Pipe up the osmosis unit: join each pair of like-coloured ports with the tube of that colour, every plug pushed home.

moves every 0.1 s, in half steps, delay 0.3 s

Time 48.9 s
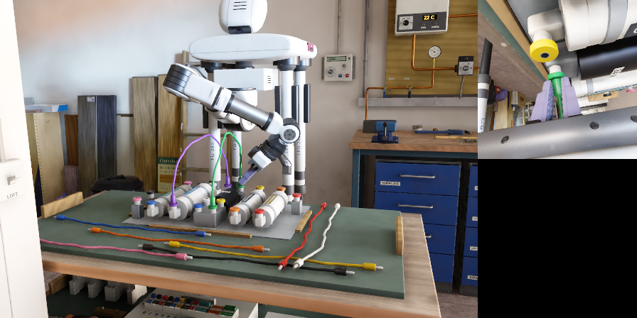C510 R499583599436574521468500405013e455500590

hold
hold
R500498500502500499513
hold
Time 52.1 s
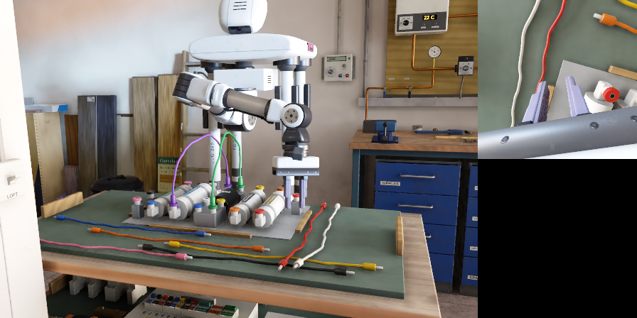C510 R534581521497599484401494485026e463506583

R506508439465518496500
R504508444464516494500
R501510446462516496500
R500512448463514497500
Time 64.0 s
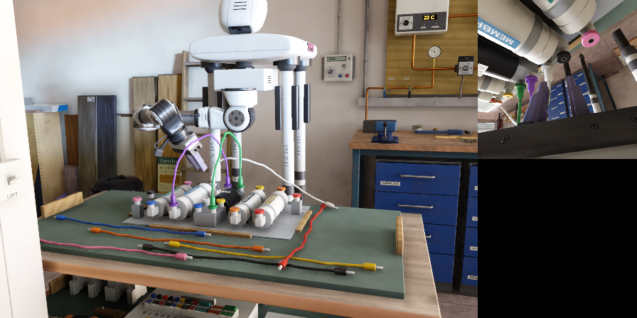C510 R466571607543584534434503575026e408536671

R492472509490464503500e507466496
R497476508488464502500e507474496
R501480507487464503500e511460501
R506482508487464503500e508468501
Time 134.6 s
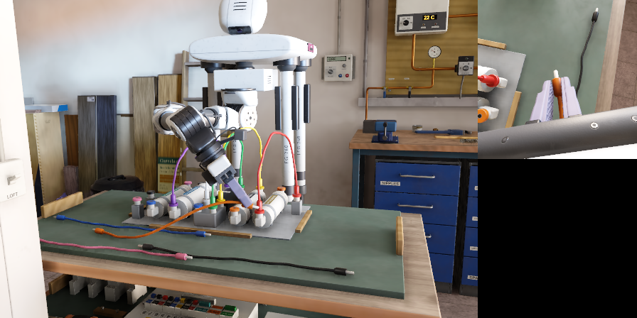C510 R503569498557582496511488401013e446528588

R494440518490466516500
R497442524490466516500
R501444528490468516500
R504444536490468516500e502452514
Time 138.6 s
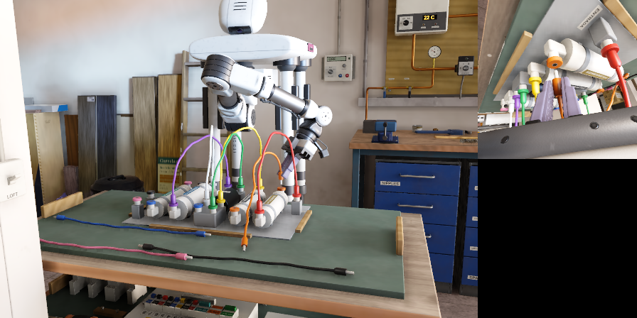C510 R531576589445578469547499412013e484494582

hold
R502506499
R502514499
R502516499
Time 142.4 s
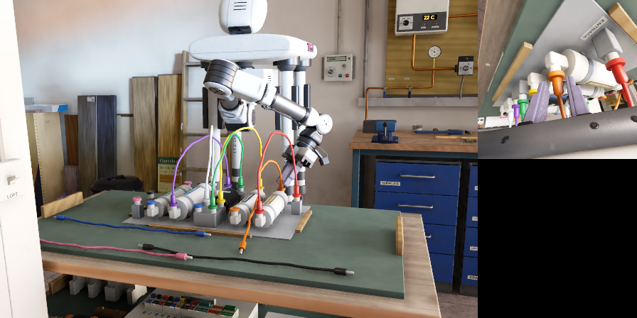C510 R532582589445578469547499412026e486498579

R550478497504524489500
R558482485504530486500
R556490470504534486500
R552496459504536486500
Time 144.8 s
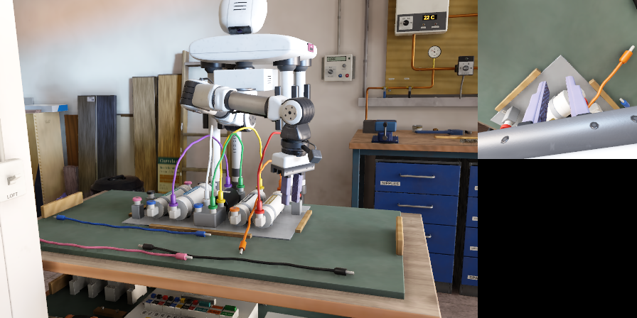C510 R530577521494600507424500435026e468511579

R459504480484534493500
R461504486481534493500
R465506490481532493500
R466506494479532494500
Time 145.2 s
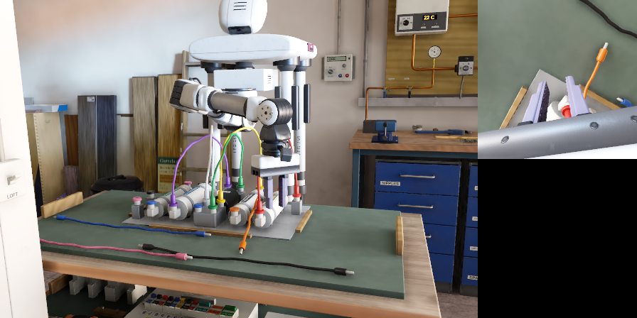C510 R519577513500600495409498460026e460511583

R468508496480532496500
R469508498479532497500
R472508498479532497500
R473510499477532498500e478490521
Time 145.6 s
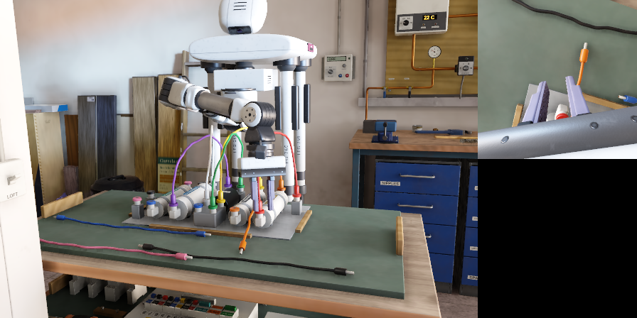C510 R512579511502598480401499484026e451509589

R476512500479530500500e478508514
R479512497480530501500e482516507
R482512494483528501500
R488514492486524502500
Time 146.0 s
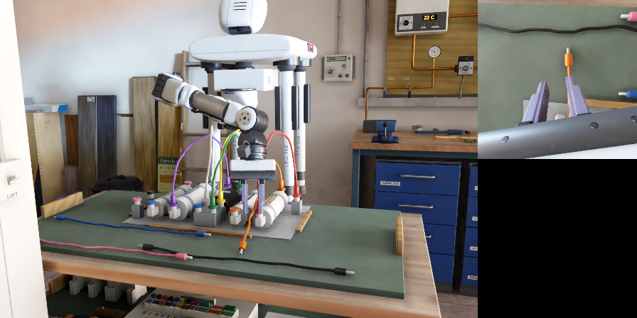C510 R506581510497593464400500507026e445506594

R494510492490516503500
hold
R499500498
hold
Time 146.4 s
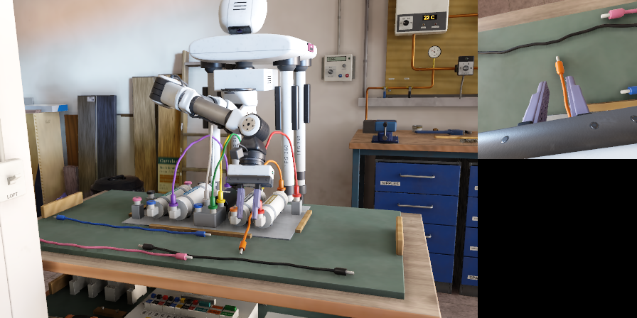C510 R502583509489588455403501526026e443508594

hold
R500500500
hold
R495518488500498500500
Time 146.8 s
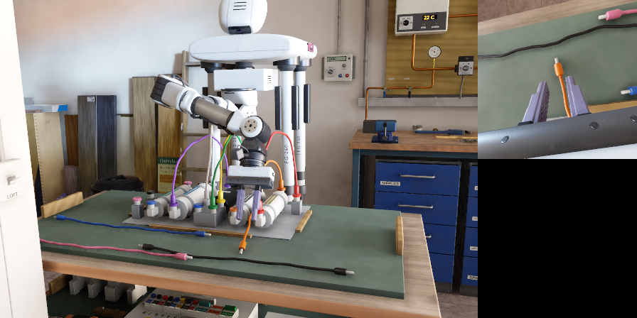C510 R502584509487588454404500527026e444508594

R487550466502494499500
R486566462502492499500
R491554474500492500500
R495532488
R498518494
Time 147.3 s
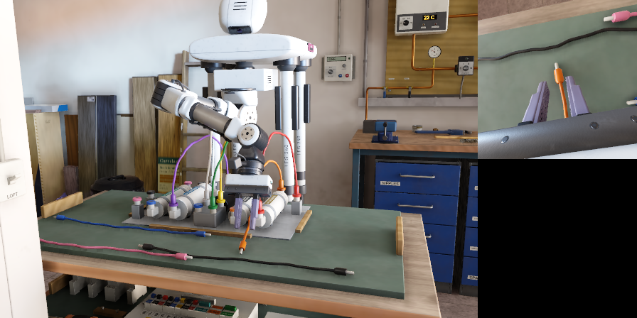C510 R500590504489588454403500525026e444512592

R499510498
hold
R500502500
hold
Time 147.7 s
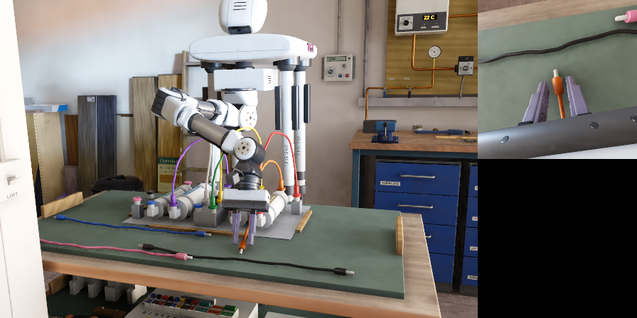C510 R499597502490588454402500522026e445517590

R500500500500500500474
hold
hold
hold
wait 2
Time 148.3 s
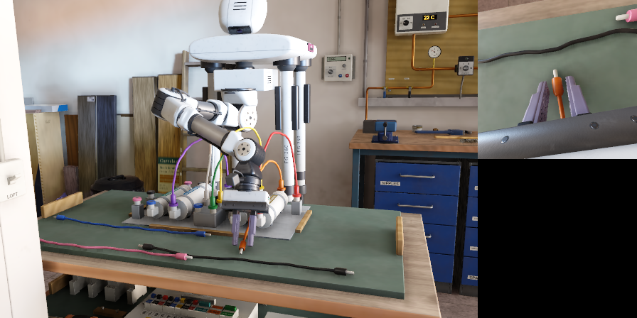C510 R499597502490588454402500522026e445518590

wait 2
R494480505509504498500
R489460515517508496500
R481454527525510492500
R476464539531512490500
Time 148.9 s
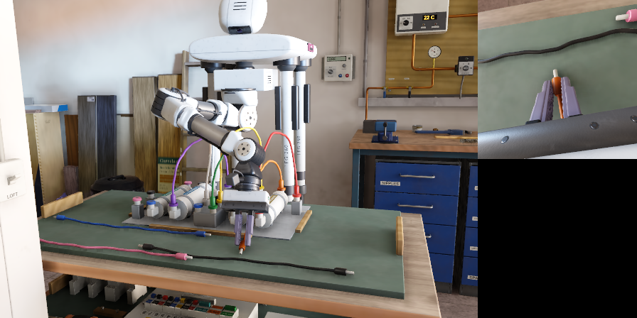C510 R499597502490588454402500522013e445518590

R475472542533514490500
R480478541535514489500
R486480539535514489500
R493480535534514487500
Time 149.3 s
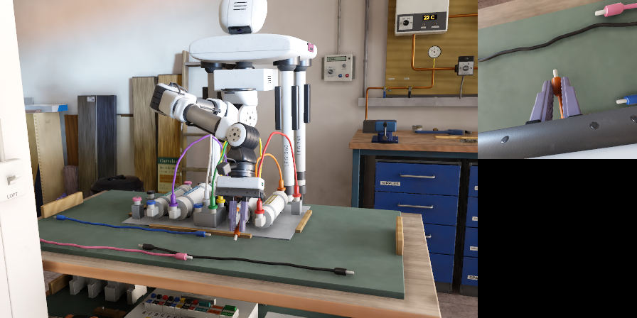C510 R495589507492595470404501529013e443514593

R502480533532514486500
R506482529532514486500
R506480529531514484500
R506480532531516484500
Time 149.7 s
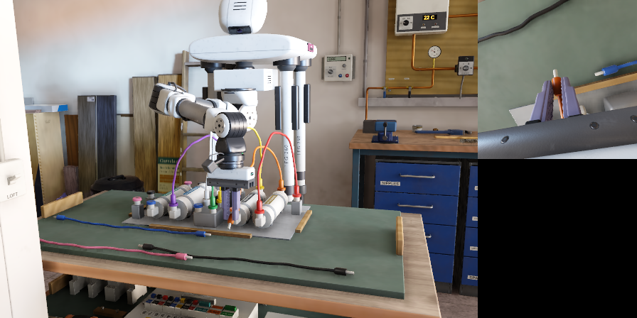C510 R492584516499600495408501539013e443514593

R504478533533516483500
R503478534531516481500
R501480536530514483500
R501482536530514483500
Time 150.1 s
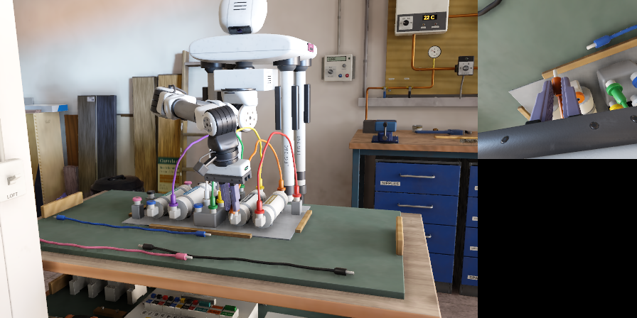C510 R493580522512598518413501550013e444517591

R502484533528514481500
R502488530527514479500
R501498528523512483500
R500506524518508487500
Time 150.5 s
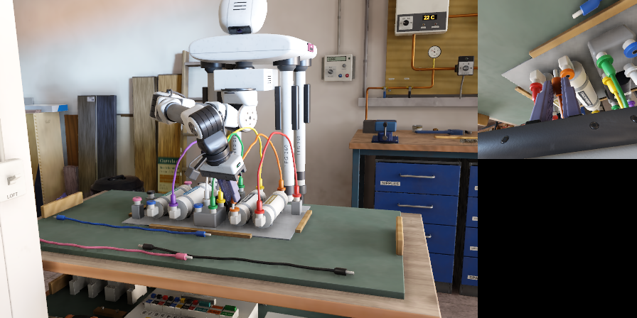C510 R494576530527589537419500559013e442520591

R499506514509504492500
R498504504503502497500
hold
hold
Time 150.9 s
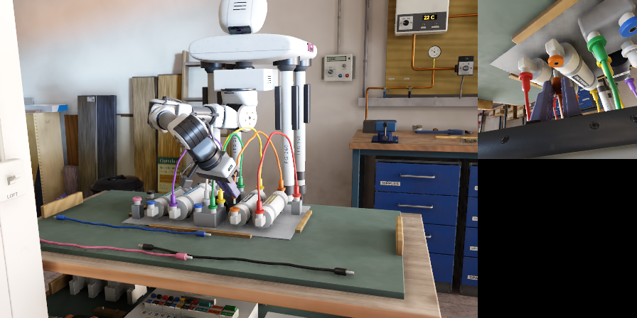C510 R494575536542577548425500566013e439526593

R500508500
R501514502
R501514502
R500512500
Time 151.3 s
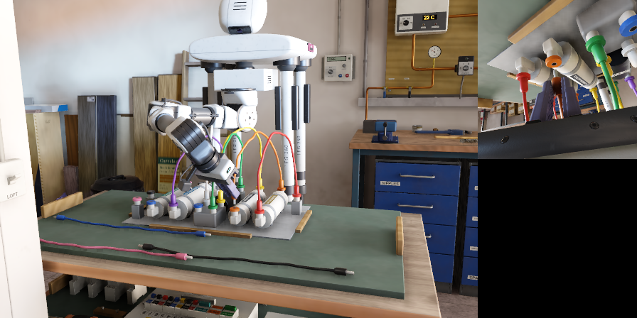C510 R494575536543576549425500567013e439527593

R500514500
R500514500
R500510500
hold
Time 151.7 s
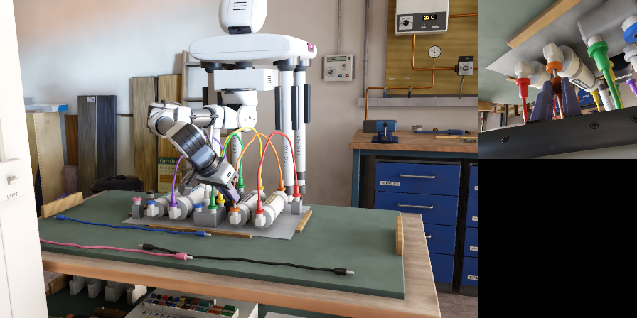C510 R494578536543576549425500567013e439528593

R500506500501500502500
hold
hold
R500514500
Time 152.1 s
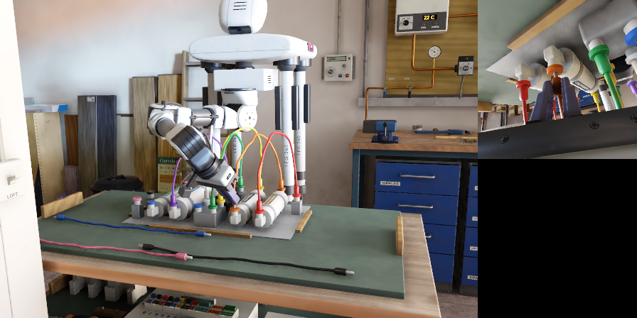C510 R494579536543576549425500567013e439529593

R500522500
R500524500
R500526500
hold
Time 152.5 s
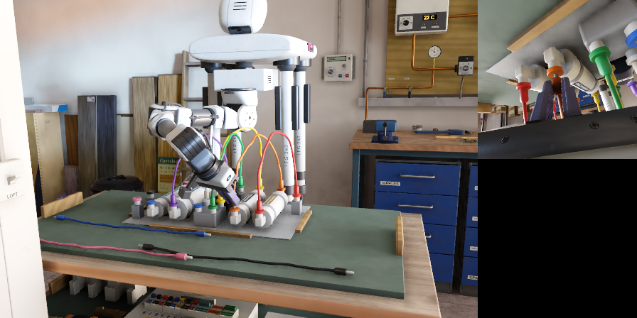C510 R494581536543576549425499567013e439529593

hold
hold
R500508500
R500500500
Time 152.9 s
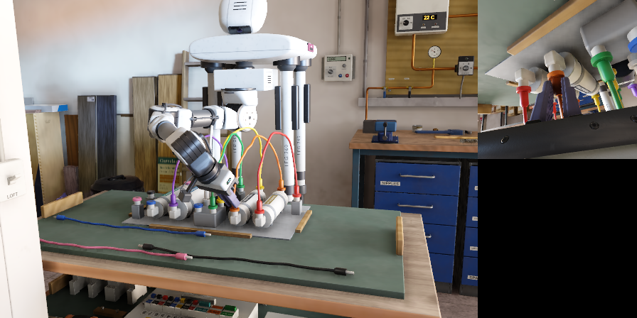C510 R494582536543575549425499567013e439530593

R500498500
hold
hold
R500496500500500500513
hold
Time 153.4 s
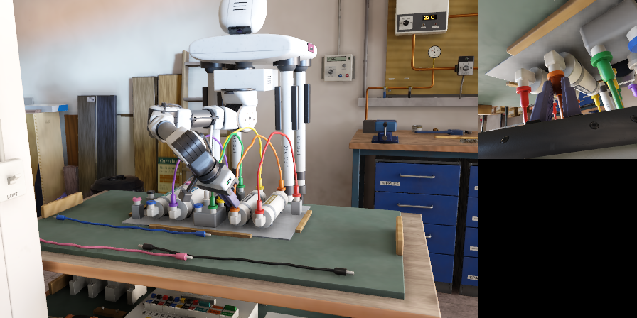C510 R494582536543576549425499567013e439530593

hold
R500498500
hold
hold
R494496492497504503500
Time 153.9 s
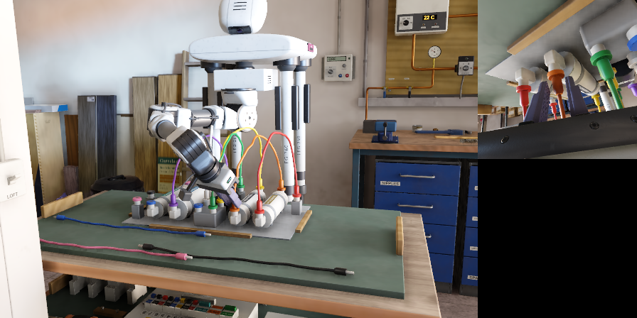C510 R494581536543576549425499567026e439529593

R480488480489510509500
R468484472483514517500
R467488473480518523500
R469494476480520525500
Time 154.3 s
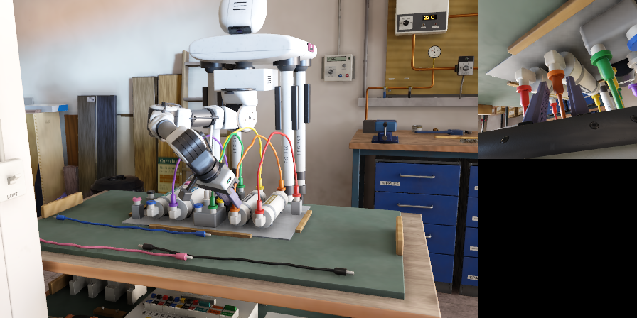C510 R494581536543577548426499567026e439529593

R469500479480520525500
R470504481481520527500
R470506481482520528500
R472506482482520528500
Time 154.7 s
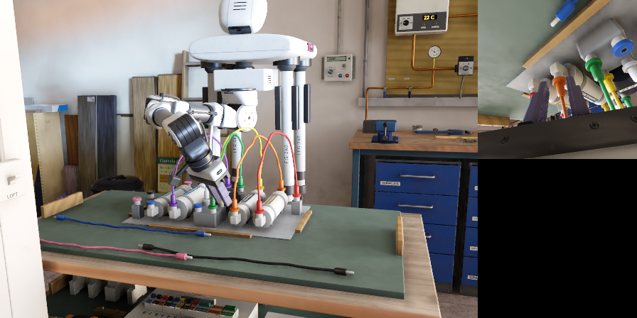C510 R487579530535588532435498576026e436521597

R472508482483520530500
R473508481486520530500
R475508480486520530500
R473508478488518532500
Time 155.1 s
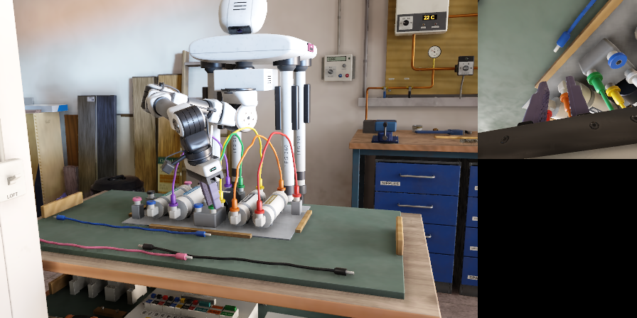C510 R481580526520597515448497585026e435513601

R472506476489518533500e520488486
R472506476489518533500e518500482
R473508478489518533500e523496481
R473508481492518533500e526498478
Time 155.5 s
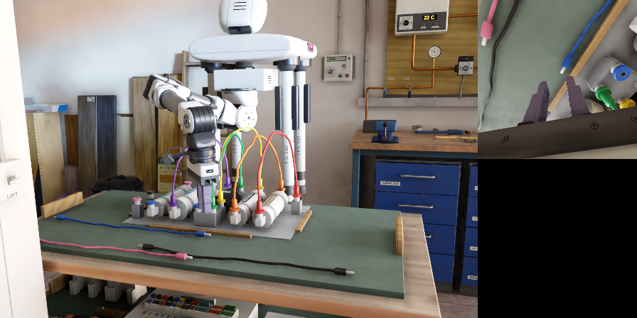C510 R475581522498600503462496592026e438506600

R473506481492518533500e523512475
R472506479492518533500e528512474
R473508481492518533500
R473508481493518535500
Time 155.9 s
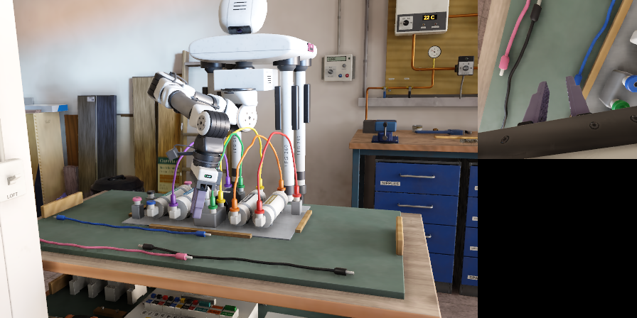C510 R469583517474597498476496597026e442506596

R472506482494520534500
R472506482496520532500
R472508479496520532500
R472510479497520534500
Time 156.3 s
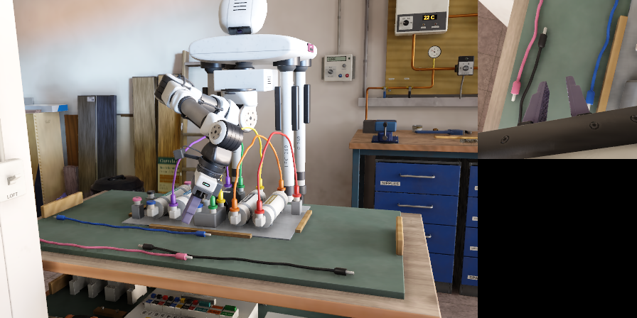C510 R463584513451587498491497600026e450508590

R472512479499518533500
R477514483501516528500
R480514486501514523500
R487512490501510517500
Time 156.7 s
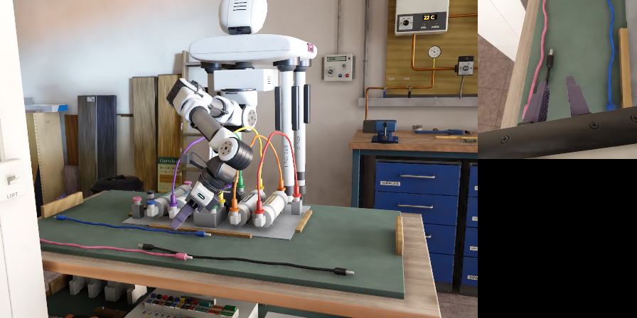C510 R457586509431573505507500600026e460513582

hold
hold
hold
hold
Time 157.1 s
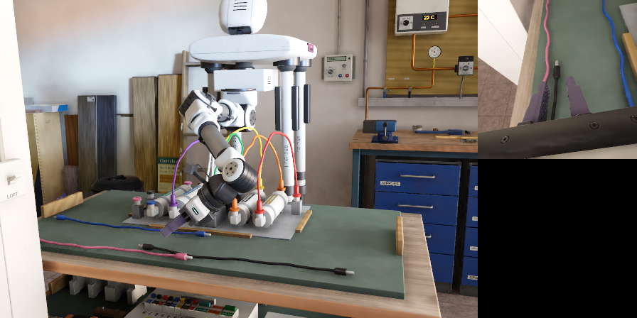C510 R452589506421560514517501598026e469521577

R465520506498506494500
R436540515497514490500
R439544515498514488500
R468534509499508493500
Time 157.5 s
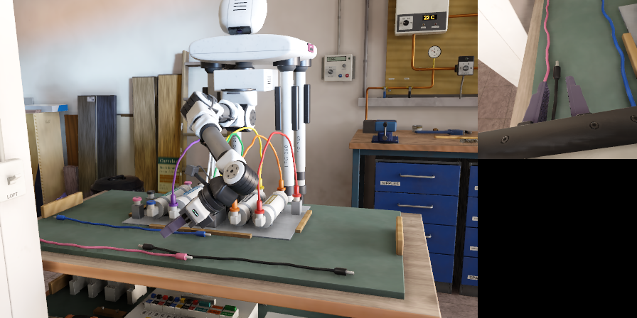C510 R452589506420559514518501598026e470521577

R487522503499504496500
R494512502
R497506500
R500502500
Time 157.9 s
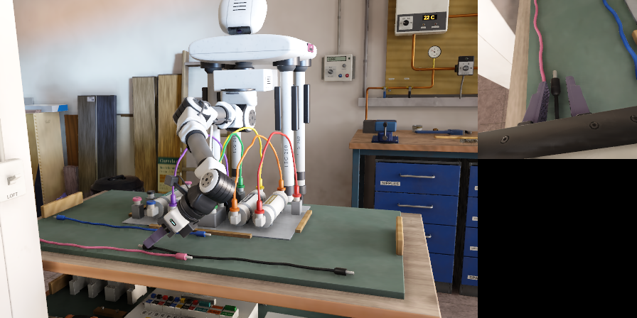C510 R442597508426564519526501597026e464526578

hold
R500500500500500500474
hold
hold
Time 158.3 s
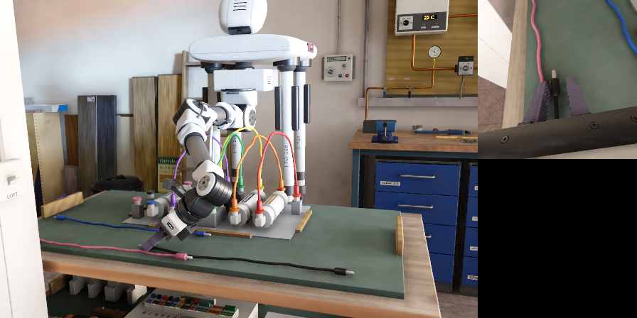C510 R441598508427565520527501596026e463527578

hold
hold
hold
hold
hold
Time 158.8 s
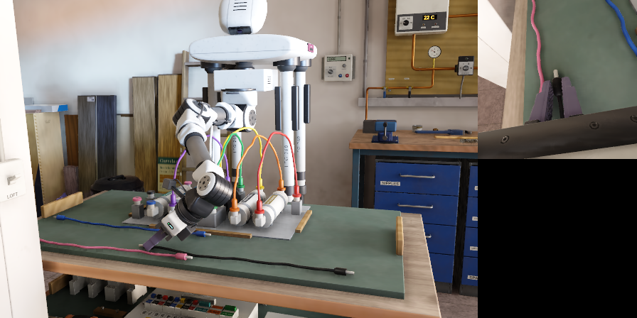C510 R441598508427565519527501596015e463527578

R500478506495502491500
R498456513490506482500
R491442523486512475500
R488442532485516470500
R481444540483518470500
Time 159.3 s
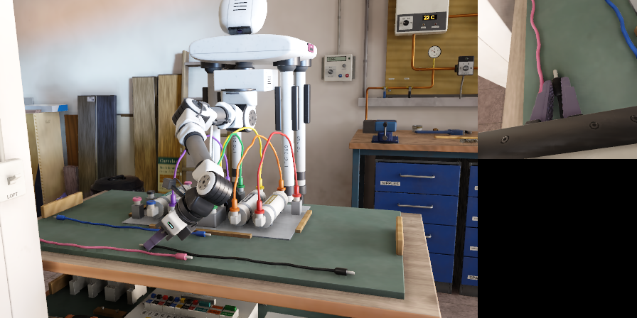C510 R441597508428567519527502596013e462525579

R474446543483518470500
R464448547481516469500
R454448547481514469500
R444450548483512470500e425480590
